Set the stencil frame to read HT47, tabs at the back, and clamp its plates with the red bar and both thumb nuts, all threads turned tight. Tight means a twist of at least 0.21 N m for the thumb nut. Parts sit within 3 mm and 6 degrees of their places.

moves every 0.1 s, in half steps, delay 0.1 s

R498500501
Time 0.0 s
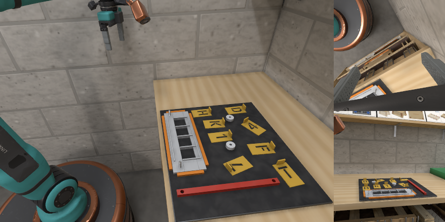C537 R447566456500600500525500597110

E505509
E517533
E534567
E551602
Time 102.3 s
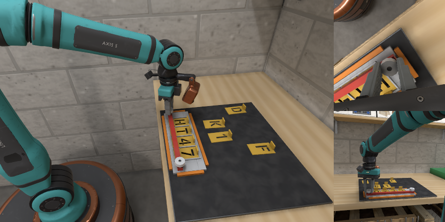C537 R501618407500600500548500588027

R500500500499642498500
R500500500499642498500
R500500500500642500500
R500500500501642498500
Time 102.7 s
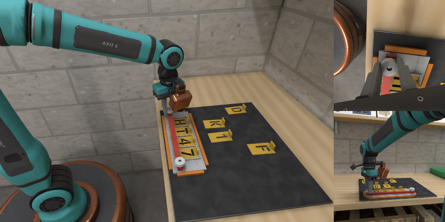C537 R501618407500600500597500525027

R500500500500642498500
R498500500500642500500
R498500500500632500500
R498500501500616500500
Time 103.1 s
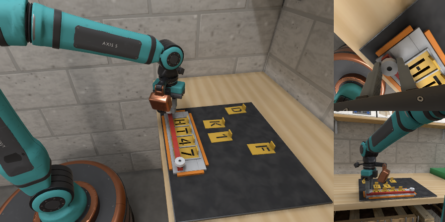C537 R501618407500600500585500448027

R497500499500580500500
R497500500500544500500
hold
hold
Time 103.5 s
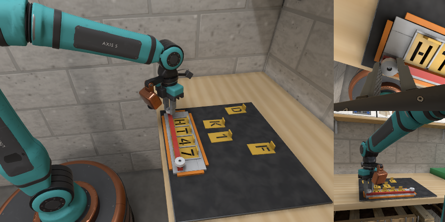C537 R501618407500600500562500421027

hold
R497500500500500500510
R497500500500500500509
R499500502500496500500
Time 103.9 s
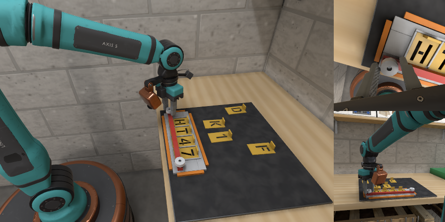C537 R501618407500600500561500421036

R499498502498474499500
R499498502498442499500
R499498502498406499500
R499498501500380500500
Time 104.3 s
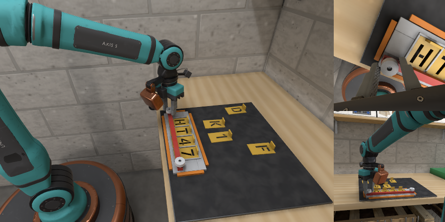C537 R501618407500600500579500439036

R500498500500366500500
R498498501500360500500
R498498501500358500500
R498498500500356500500
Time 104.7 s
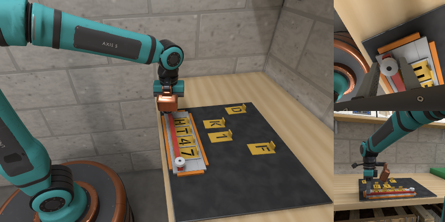C537 R501618407500600500599500512036

R498498500500356500500
R497498501498358499500
R499500502498358499500
R499500501499358499500
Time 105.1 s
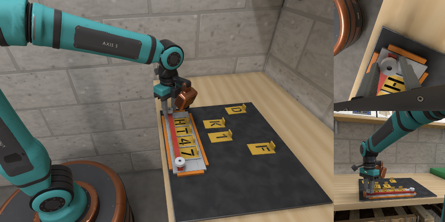C537 R501618407500600500567500574036

R498500501500358500500
R498498501500358500500
R498498500500358500500
R498498500500356500500
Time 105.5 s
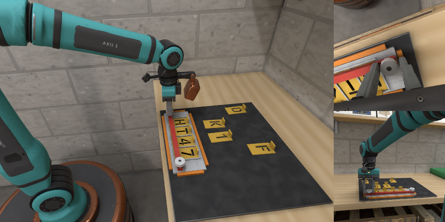C537 R501618407500600499482501598036

R498498500500356500500
R499498502500358500500
R499498502500358500500
R499500501500358500500
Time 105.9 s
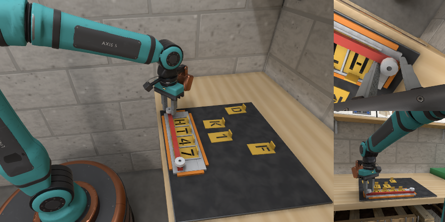C537 R501618407501600500416501554036

R498500501500358500500
R498500501500358500500
R500498500500358502500
R500498500500356502500
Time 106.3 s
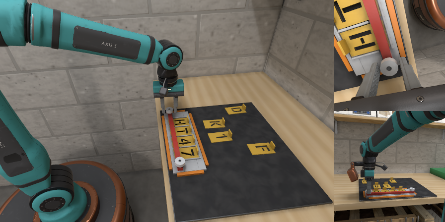C537 R501618407501600500403501476036

R500498500500356502500
R499498502498358499500
R499498502498366499500
R498498501499380498500
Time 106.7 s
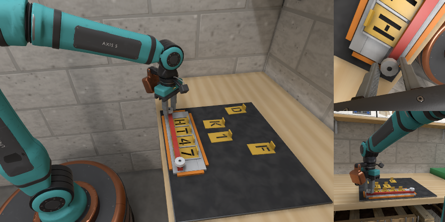C537 R501618407501600500451500413036

R498500501500412500500
R498500501500450500464
hold
hold
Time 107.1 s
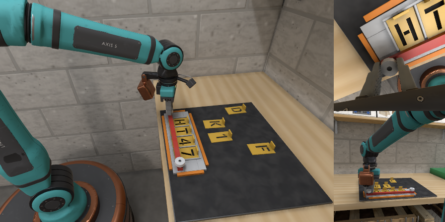C537 R501618407501600500487500401027

hold
hold
R498498500498520500500
R498500500500550500500
R498500500500586500500
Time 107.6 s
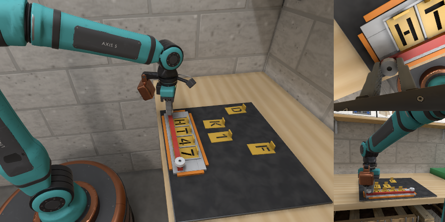C537 R501618407501600500479500402027

R498500500500614500500
R498500501500632500500
R498500501500640500500
R498500501500642500500
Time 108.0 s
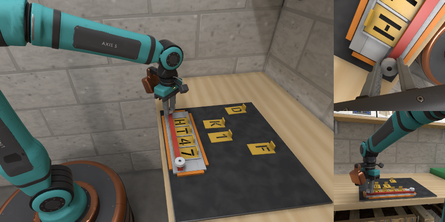C537 R501618407501600500421500439027

R499500502502642501500
R499500502502642501500
R499500502502644501500
R498500502502644500500
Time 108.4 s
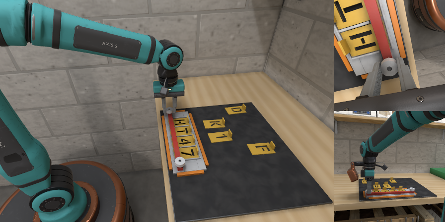C537 R501618407500600500401500515027

R498500502502644500500
R499500503502642499500
R499500503502642499500
R499500501501642499500
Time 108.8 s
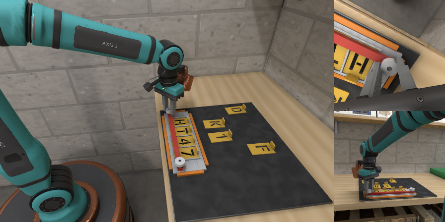C537 R501618407500600500443500582027

R499500502501642498500
R499500502501642498500
R500500502500642498500
R500500502500644498500
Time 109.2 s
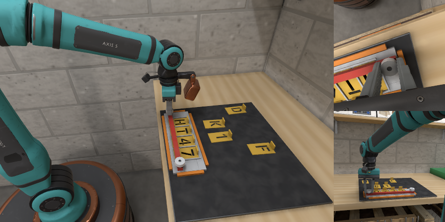C537 R501618407500600500521500598027

R500500500500644498500
R500500500501644497500
R500500500500642497500
R500500500500642497500
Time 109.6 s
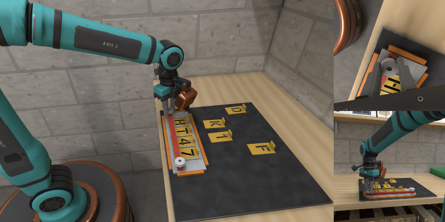C537 R501618407500600500586500551027

R500500500500642500500
R500500500500642500500
R498500500500642498500
R498500500500636498500
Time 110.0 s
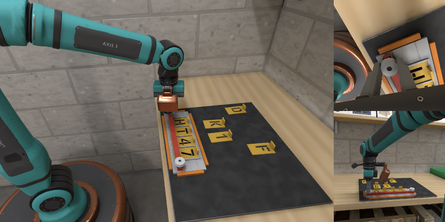C537 R501619407500600500596500473027

R498500501500624500500
R498500501500596500500
R498500501500558500500
R497500500500526500500
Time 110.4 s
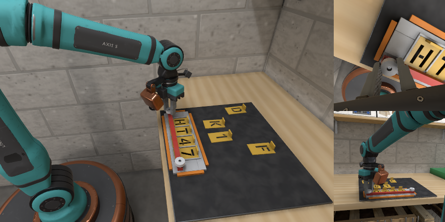C537 R501619407500600500564500424027

hold
hold
hold
R497500500500500500510
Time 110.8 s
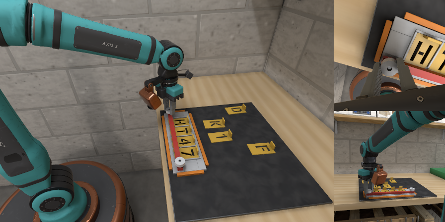C537 R501619407500600500562500421027

R497500500500500500509
hold
hold
R499498502500486500500
R499498502498456499500
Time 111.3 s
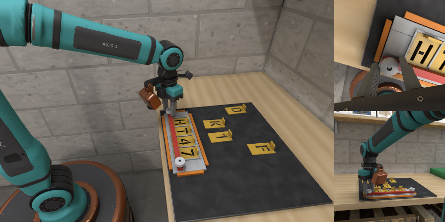C537 R501619407500600500562500421036

R499498502498420499500
R499498501499390499500
R498498501500370500500
R498498501500362500500
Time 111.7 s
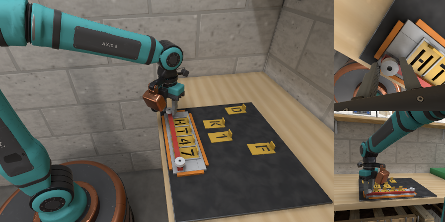C537 R501619407500600500590500456036

R498498501500358500500
R498498500500358500500
R500498500498358500500
R500498500498358500500
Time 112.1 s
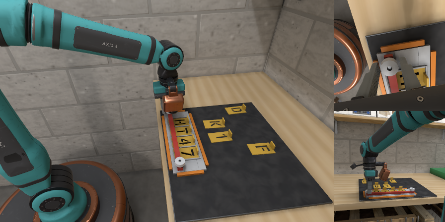C537 R501619407500600500594500534036

R499500502498356499500
R497500500500356500500
R498500501500356500500
R498498501500358500500
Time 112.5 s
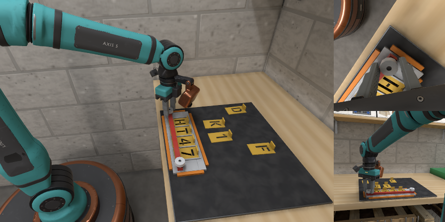C537 R501619407500600499539501592036

R498498501500358500500
R498498500500358500500
R498498500500358500500
R499498502500358500500
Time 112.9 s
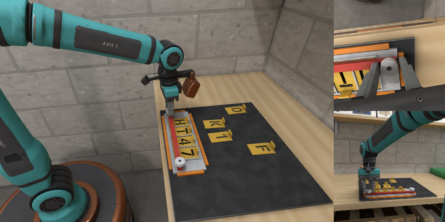C537 R501619407500600499460501592036

R499498502500358500500
R499500502500358500500
R498500501500358500500
R498500501500356500500
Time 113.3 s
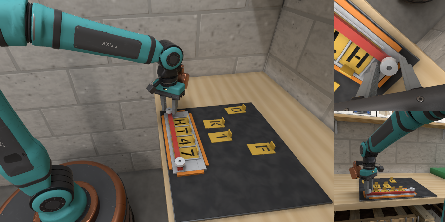C537 R501619407501600500406501534036

R498498500500356500500
R498498500500356502500
R500498500500358502500
R499498502499358502500
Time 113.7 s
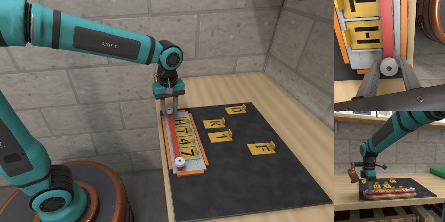C537 R501619407500600500411501454036

R499498502500362500500
R499498501499374499500
R498500501499398498500
R498500501500434500500
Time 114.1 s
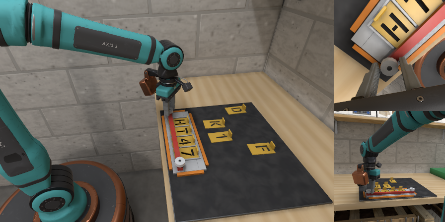C537 R501618407500600500468500405036

R498500501500468500464
hold
hold
hold
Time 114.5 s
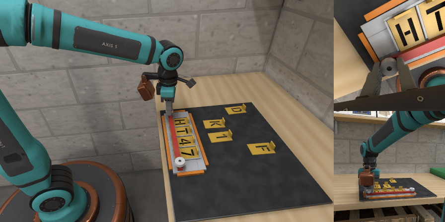C537 R501619407500600500488501401027

R498498502498510500500
R498498502498538500500
R498498502500572500500
R498500500500606500500
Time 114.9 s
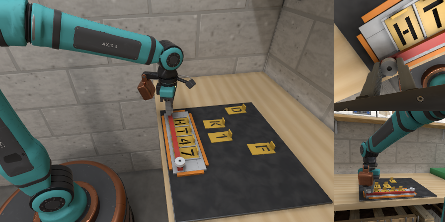C537 R501619407500600500472500404027

R498500501500628500500
R498500501500638500500
R498500501500642500500
R499500501500642500500
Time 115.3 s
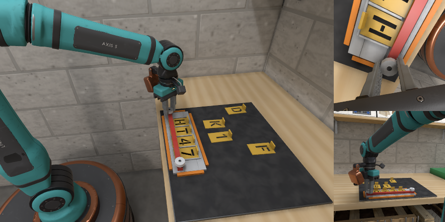C537 R501619407500600500414500449027

R499500502500642500500
R499500502500642500500
R498500502500644500500
R498500502502644500500
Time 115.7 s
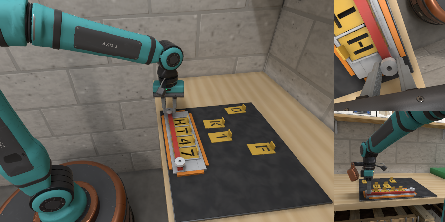C537 R501619407500600500404500527027

R498500501502644499500
R498500501502642499500
R498500501502642499500
R499500502501642498500
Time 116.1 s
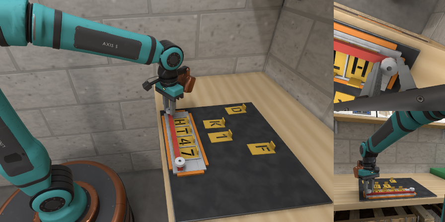C537 R501619407500600500454500589027

R499500502501642498500
R499500502501642498500
R498500502500644498500
R498500502500644498500
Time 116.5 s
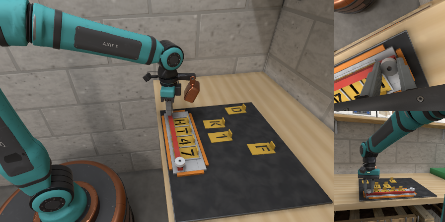C537 R501619407500600500533500594027

R498500501501644497500
R498500501502642499500
R499500501501642499500
R499500502500642500500
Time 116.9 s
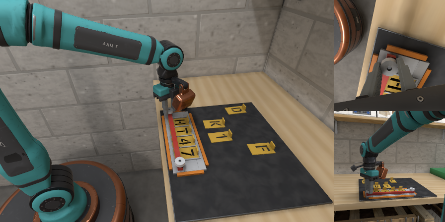C537 R501619407500600500591500541027

R499500502500644500500
R500500502500644500500
R498500502500642500500
R498500500500630500500
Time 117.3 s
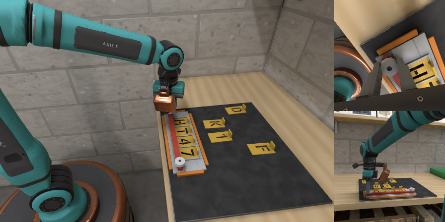C537 R501619407500600500592500462027

R498500501500612500500
R498500501500576500500
hold
hold
